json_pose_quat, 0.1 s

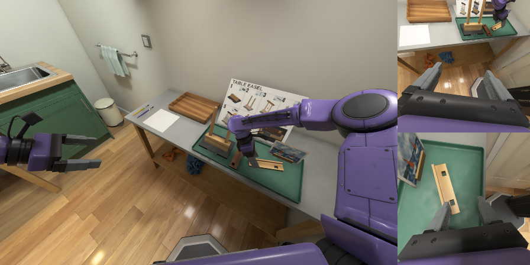R 437 -312 85, -38 -46 -80, -89 42 18, 60. L 406 296 288, 36 -67 -65, -87 -49 1, 94. Camera 129 -8 632, 68 -7 -73, -11 -99 0
{"right": {"position": [0.437, -0.312, 0.085], "rotation": [0.301, 0.532, -0.786, 0.091], "gripper": 0.060}, "left": {"position": [0.406, 0.296, 0.288], "rotation": [0.217, 0.784, -0.458, 0.359], "gripper": 0.094}}

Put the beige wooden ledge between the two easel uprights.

{"right": {"position": [0.458, -0.325, 0.065], "rotation": [0.312, 0.521, -0.767, 0.205]}, "left": {"position": [0.407, 0.296, 0.287]}}
